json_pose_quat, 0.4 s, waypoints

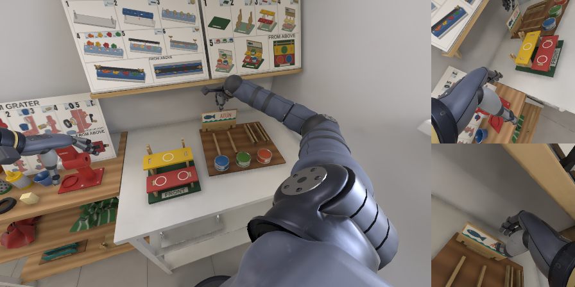R 590 -570 168, 19 -12 -97, 81 -54 22, 26, tips 15 26 125, 21 67 126, 4 67 126, -12 68 122, -28 70 109. L 607 17 213, 0 0 -100, -37 93 0, 96, tips 15 12 123, 21 -106 124, 4 -106 125, -13 -107 122, -28 -104 102. Base. Head -45 44. Camera 108 -58 592, 51 -51 -70, -71 -71 0
{"right": {"position": [0.590, -0.570, 0.168], "rotation": [0.098, 0.875, 0.470, 0.055], "gripper": 0.026, "thumb": [0.015, 0.026, 0.125], "index": [0.021, 0.067, 0.126], "middle": [0.004, 0.067, 0.126], "ring": [-0.012, 0.068, 0.122], "little": [-0.028, 0.070, 0.109]}, "left": {"position": [0.607, 0.017, 0.213], "rotation": [0.000, 0.191, -0.982, -0.001], "gripper": 0.096, "thumb": [0.015, 0.012, 0.123], "index": [0.021, -0.106, 0.124], "middle": [0.004, -0.106, 0.125], "ring": [-0.013, -0.107, 0.122], "little": [-0.028, -0.104, 0.102]}, "base": [0.000, 0.000, 0.000], "head": [-0.787, 0.769]}

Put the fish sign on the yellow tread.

{"right": {"position": [0.593, -0.572, 0.153], "gripper": 0.013, "thumb": [0.015, 0.034, 0.123], "index": [0.021, 0.063, 0.125], "middle": [0.004, 0.065, 0.125], "ring": [-0.012, 0.065, 0.122], "little": [-0.028, 0.067, 0.109]}}
